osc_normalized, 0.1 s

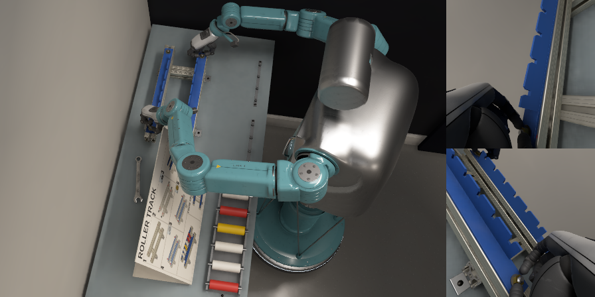R 595 -213 859, 0 0 -100, 80 59 0, 8, tips 17 31 106, 18 64 108, 7 44 74. L 616 148 862, 9 31 -95, -96 28 0, 2, tips 18 -34 107, 18 -57 108, 6 -44 65. Base. Camera 110 751 2365, 15 -39 -91, -90 -43 4

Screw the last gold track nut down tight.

[0.000, 0.000, 0.000, 0.000, 0.000, 0.000, 0.83, 0.000, 0.000, 0.000, 0.000, 0.000, 0.000, 0.000, 0.000, 0.000, 0.000, 0.000, 0.000, 0.000, 0.000, 0.000, 1.00, 0.000, 0.000, 0.000, -0.003, -0.007, 0.000, 0.000, -0.006, 0.000, 0.000, 0.000, 0.000]
